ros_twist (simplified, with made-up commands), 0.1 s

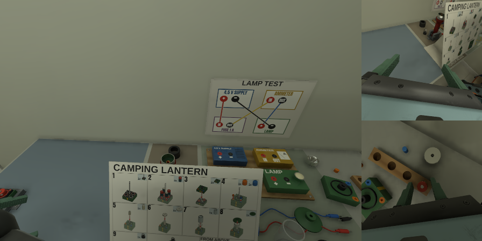R 601 -608 57, 38 -25 -89, -53 -85 1, 44. L 201 448 199, 76 -37 -53, -45 -89 -4, 110. Base. Camera 134 27 629, 77 25 -58, 31 -95 0

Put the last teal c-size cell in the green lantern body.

right_twist: {linear: {x: 0.000, y: 0.000, z: 0.000}, angular: {x: 0.00, y: 0.00, z: 0.00}}
right_gripper: {position: 0.018}
left_twist: {linear: {x: 0.000, y: 0.000, z: 0.000}, angular: {x: 0.00, y: 0.00, z: 0.00}}
left_gripper: {position: 0.110}
cmd_vel: {linear: {x: 0.000, y: 0.000}, angular: {z: 0.00}}
